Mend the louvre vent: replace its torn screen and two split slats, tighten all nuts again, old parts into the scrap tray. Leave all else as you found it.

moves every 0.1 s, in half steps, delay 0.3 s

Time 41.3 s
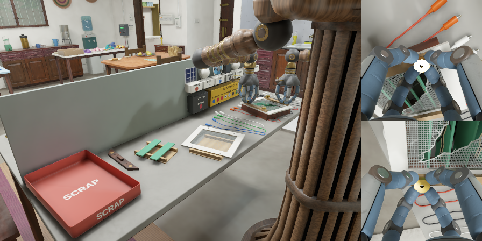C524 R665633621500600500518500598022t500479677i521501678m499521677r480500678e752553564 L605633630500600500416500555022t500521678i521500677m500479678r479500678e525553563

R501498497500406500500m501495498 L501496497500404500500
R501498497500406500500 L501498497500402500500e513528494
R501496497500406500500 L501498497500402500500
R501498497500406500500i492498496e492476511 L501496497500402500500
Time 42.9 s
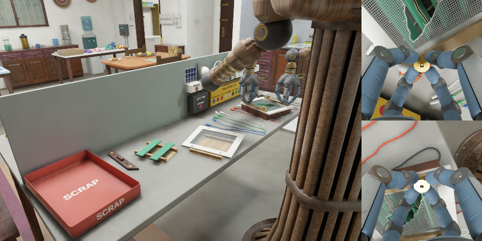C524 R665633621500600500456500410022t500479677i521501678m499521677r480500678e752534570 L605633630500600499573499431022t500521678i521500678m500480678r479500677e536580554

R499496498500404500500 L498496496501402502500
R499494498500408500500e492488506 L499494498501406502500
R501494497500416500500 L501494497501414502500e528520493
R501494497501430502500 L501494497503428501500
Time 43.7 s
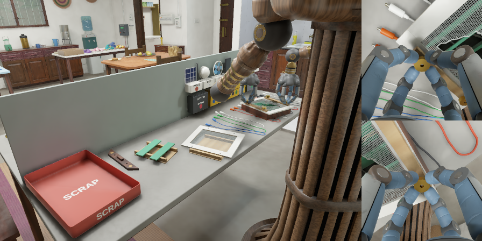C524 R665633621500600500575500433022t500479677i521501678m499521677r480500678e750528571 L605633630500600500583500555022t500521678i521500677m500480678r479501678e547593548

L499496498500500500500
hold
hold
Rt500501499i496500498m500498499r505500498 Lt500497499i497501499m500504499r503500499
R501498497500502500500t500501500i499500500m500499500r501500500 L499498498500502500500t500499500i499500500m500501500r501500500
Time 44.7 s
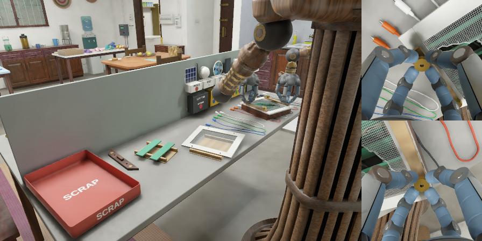C524 R665633621499600500581500441024t500478678i522500679m499521678r479500679e751528571 L605633630500600500577500563024t500522679i521500678m499478679r478500678e549594547

R501500497500586500500i504500500m500503500r496500500 L500498496500590500500i504500501r496500501e473470518
R499498498500592500500t500498500i503500500r496500500 L498498496500596500500r497500501
R499498498500594500500t500498501i502500500m500503501 L499498498500596500500i502500501r498500501e475466517
R501498497500594500500t500498501 L501498497499596498500t500501500
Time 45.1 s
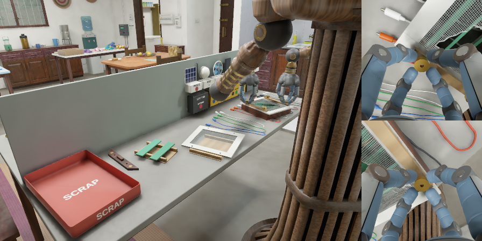C524 R665633621500600500557500418030t500475678i525501678m499524678r476500678e751529571 L605633630500600500594500533031t500525678i525500678m499475679r475500678e545592549

R501498497500594500500m501502501r499500501e497516499 L501496497499596498500r499500500e476464519
R499498498500594500500i501500500 L499498498500598500500i501500500
R499498498500594500500t500499500r499500500e496516500 L499498498500598500500e479462517
R501498497500594500500 L501498497499596498500
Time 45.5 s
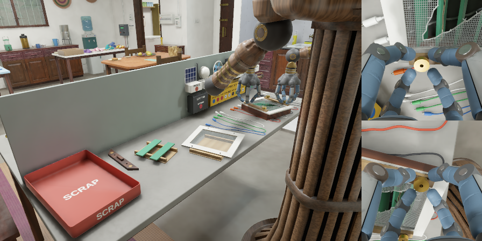C524 R665633621500600500490500401036t500472679i528501678m499528678r472500678e752532570 L605633630500600500592500461037t500528678i528500679m499471679r472500679e539585552

R501498497500592500500e496516500 L499496498499596498500
R499500498500592500500 L499498498500596500500
R499498498500594500500 L499498498500596500500e487462518
R501498497500594500500 L499498498500596500500
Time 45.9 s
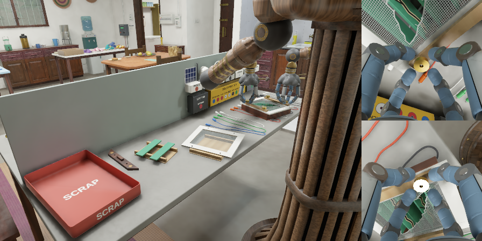C524 R665633621500600500427500432037t500471679i529500678m500528679r472500679e752535569 L605633630500600500542500409037t500529678i528500679m499471679r472500679e534577555

R499498498500592500500e496520497 L499496498499596498500
R499500498500592500500 L501498497499598498500
R499498498500594500500e495518498 L499498498500598500500e495464516
R499498498500594500500 L499498498500596500500
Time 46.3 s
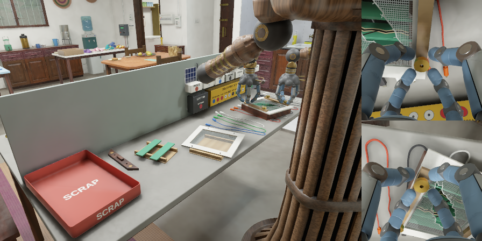C524 R665633621500600500400500496038t500471679i529500678m500528679r471500679e753539568 L605633630500600500471500404037t500529678i529500679m499471679r472500679e529570557

R499498498500594500500 L499496498500596500500
R501500497500594500500e494524496 L501498497500596500500e496470513
R501498497500592500500 L499498498500596500500
R501498497500592500500e494524496 L499498498500598500500
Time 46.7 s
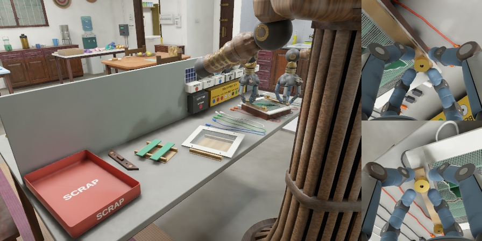C524 R665633621500600500421500562038t500471679i529501678m500528679r471500679e753543567 L605633630500600500414500449037t500529678i529500679m499471679r472500679e527563560

R499498498500594500500 L501498497500598500500
R499498498500594500500e493526495 L499496498500596500500e501472511
R501498497500594500500 L501498497500596500500
R501498497500592500500e493528495 L499498498500596500500
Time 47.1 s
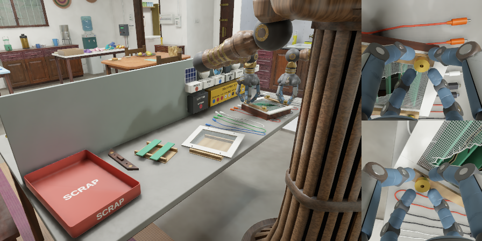C524 R665633621500600500480500598038t500471679i529501678m500528679r471500679e753548566 L605633629500600500402500520038t500529678i529500679m499471679r472500679e525557562

R499500498500592500500 L501500497500596500500e503478510
R499500498502594499500 L499496498500596500500
R499498498502594499500e489532492 L499496498500598500500
R500498496500592500500 L499498498499598498500
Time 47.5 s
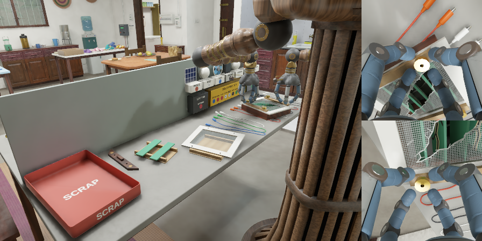C524 R665633621500600499549501587038t500471679i529501678m500528679r471500679e752554564 L605633629500600500441500580038t500529678i529500679m499471679r472500679e525551564

R501498497500592500500e489530492 L499498498499596498500e504480507
R501502497500592500500 L501500497500596500500
R499500498500582500500e487528493 L499500498502584499500
R499500498502564499500t500501500i499499500m500499500r501500500 L501500497502566499500i499500500m501502500r502500500
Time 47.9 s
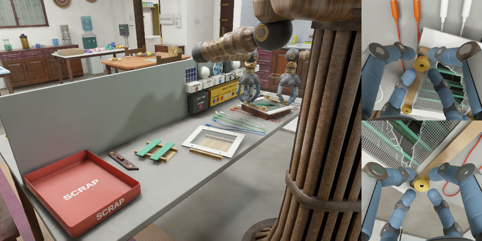C524 R665633621500600500594500534038t500471679i529501678m500528679r471500679e751561561 L605633630500600500510500599038t500529678i529500679m499471679r472500679e524546565

R499500498502538499500t500505500i496499500m500495500r504500500 L499500498500540500500t500496500i495500500m501505500r505500500
R498500496500516500500 L499498498500516500500m500505500
Rt500505500i496500500m500495500r505500500 L499498498500504500500t500496501i495500500m500505500r505500500
Rt500505500i496500500m500495500r505500500 Lt500496501i495500500m500505500r505500500
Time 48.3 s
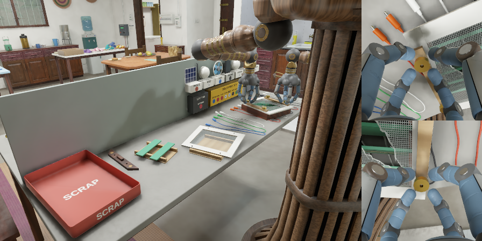C524 R665633621500600500597500475037t500471679i529500678m500528679r471500679e750567559 L605633630500600500567500575037t500529678i529500679m500472679r472500679e524543566

R501498497500488500500i496500500r505500500 L501498497500488500500t500495500
R501498497500472500500t500501499i499500499m500498499r501500499 L501498497500470500500t500497498i496500498m500504498r504500498e505502502
R501498497500452500500t500504497i494500497m500494496r504500497e502476513 L501498497500450500500t500496497i492500496m500508496r508500496
R501498497502434499500t500505497i493500496m500493496r505500497 L501498497500432500500t500496497m499508495r508500495
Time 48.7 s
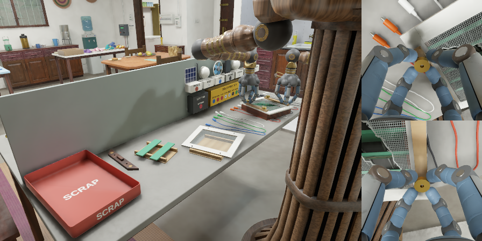C524 R665633621500600500595500467026t500477679i524500679m500523679r477500679e749568559 L605633630500600500572500569026t500524679i523500679m500478679r477500679e524543566

R499498498500420500500t500506497i492500496m500493496r506500497e503470514 L499498498500416500500i493500496
R499496498500410500500i493500497 L499496498500408500500r507500496
R499496498500406500500t500505498m500493497e501466515 L499496498500404500500m500506497r507500497e505518497
R501496497500406500500 L501496497500402500500
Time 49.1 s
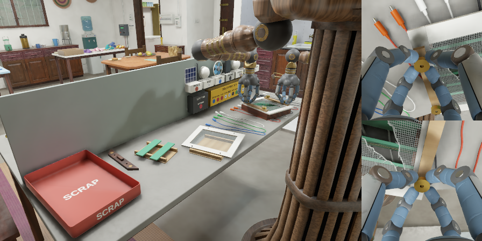C524 R665633621500600500600500501023t500478678i523500678m500521678r479500677e750564560 L605633630500600500544500590022t500522678i521500679m500480678r479500678e524544566

R501496497500406500500e500468513 L501496497501402502500
R501496497500406500500 L501496497501402502500
R499496498500406500500e497470513 L501496497500402500500e507522496
R499498498500406500500 L499496498500404500500
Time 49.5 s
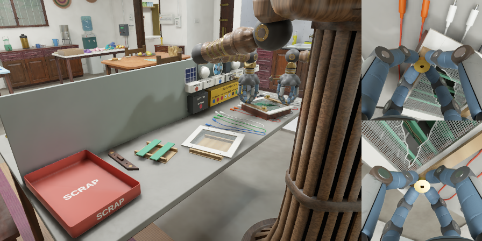C524 R665633621500600500576500565023t500479678i522500678m500521678r480500677e752557563 L605633630500600500474500596022t500522678i521500678m500480678r479500678e524549564

R499496498500406500500e496474511 L499498498500404500500
R501496497498406501500 L501500497500402500500
R501498497498406501500e496474511 L499498498500402500500e512526496
R499498498500406500500 L501500497500402500500
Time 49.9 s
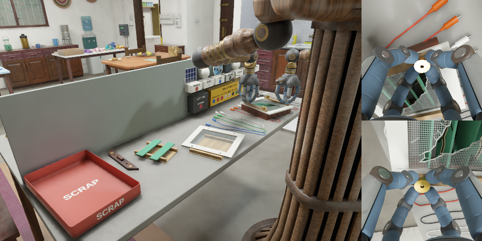C524 R665633621501600500515499599023t500479678i522500678m500521678r479500677e752551565 L605633630500600500416500554022t500521678i521500678m500480678r479501678e525554563

R498498496500406500500 L501498497501404502500
R500498496500406500500e494478510 L501498497500404500500e515526495
R501498497500406500500 L501498497500402500500
R501496497500406500500 L498498496500402500500
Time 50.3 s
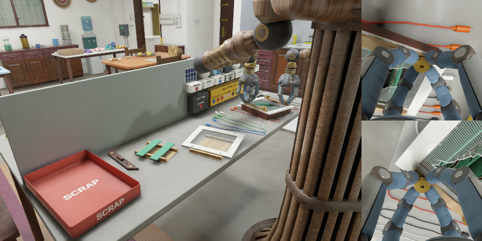C524 R665633621500600500446500584022t500479678i522500678m500521678r479501677e753545567 L605633630500600500402500482022t500521678i521500678m500480678r479501678e526560561

R499498498500406500500e493482508 L501500497500404500500e517530494
R499498498500406500500 L499498498500404500500i494501497r508499496
R501496497500406500500e493482508 L499498498500402500500t500497499
R501498497500406500500r506498498 L501498497500402500500r508498496
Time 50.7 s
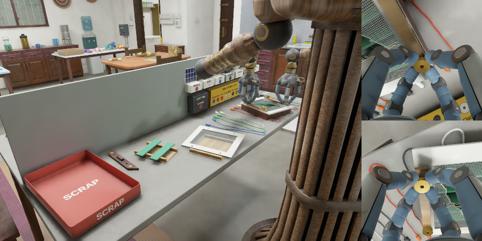C524 R665633621500600500404500529022t500479678i522500678m500521678r479501677e753541568 L605633630500600500439500421022t500521678i521500678m500480678r479501678e528567558

R501498497500406500500e492486506 L501498497501402502500m501506497e521528494
R501498497500406500500 L501498497501402502500
R501496497502406499500e494486505 L501498497500404500500
R501498497500406500500 L501500497500404500500
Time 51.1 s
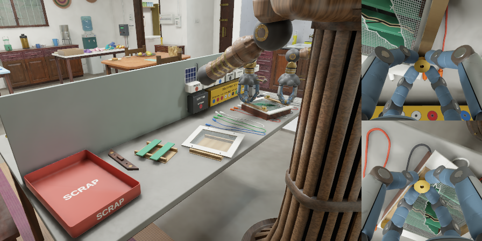C524 R665633621500600500409500459022t500479678i522500678m500521678r479501678e752536569 L605633630500600500508500400022t500521678i521500678m500480678r479501678e531574556

R501498497500406500500e494488505 L499498498500402500500e527530491
R501498497500406500500 L499498498500402500500
R501496497500406500500e494488505 L501496497501404502500e527526491
R501496497500406500500 L501498497501404502500
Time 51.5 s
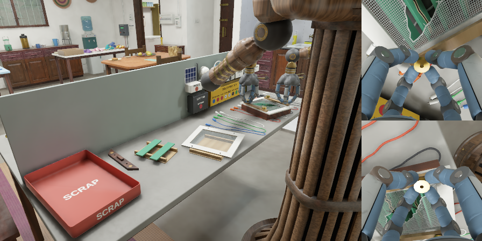C524 R665633621500600500458500409022t500479678i521500678m500521678r479500678e751533570 L605633630500600500573499432022t500521678i521500678m500480678r480500678e536581553

R501496497500408500500e492488506 L501496497501404502500
R501496497500414500500 L501496497501410502500e530522492
R500496500500424500500 L499496498501422502500
R500494500501440502500 L501496497500438500500
